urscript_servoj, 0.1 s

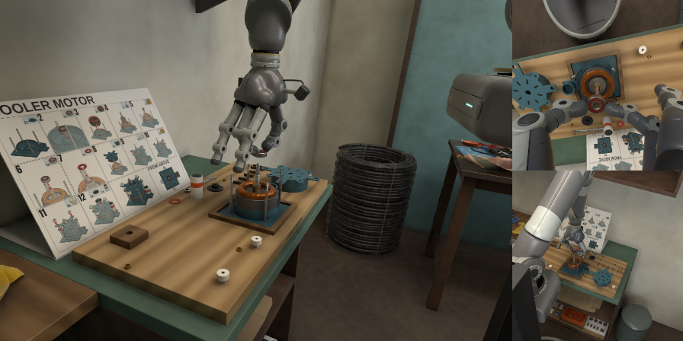R joints 32 36 32 121 -45 37 -54, 509 -36 173, 0 0 -100, 35 94 0, 24, tips 0 -26 158, 30 101 173, 0 21 160, -30 101 173. Torso joints 885. Camera 305 635 379, 28 -90 -34, -95 -32 6
servoj([0.5570, 0.6211, 0.5514, 2.1194, -0.7821, 0.6478, -0.9364])
rq_move(215)
set_thumb([0.000, -0.026, 0.158])
set_index([0.030, 0.101, 0.173])
set_middle([0.000, 0.021, 0.160])
set_ring([-0.030, 0.101, 0.173])
set_torso([0.885])

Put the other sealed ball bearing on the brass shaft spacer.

servoj([0.5469, 0.6337, 0.5420, 2.1140, -0.7881, 0.6395, -0.9266])
rq_move(240)
set_thumb([0.000, -0.023, 0.157])
set_index([0.030, 0.100, 0.174])
set_middle([0.000, 0.016, 0.158])
